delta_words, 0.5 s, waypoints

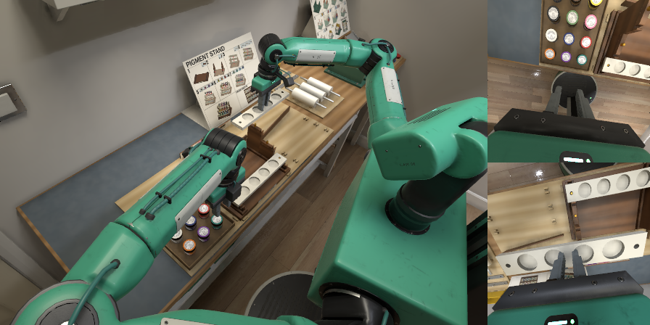R 117 605 829, 0 100 1, -64 1 -77, 15. L -8 614 401, 0 100 0, 64 0 77, 30. Camera 832, 6 74 67, 100 -8 0

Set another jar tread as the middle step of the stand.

R left 37 down 7 near 116 tipaway 0 close 15 L right 0 tipaway 0
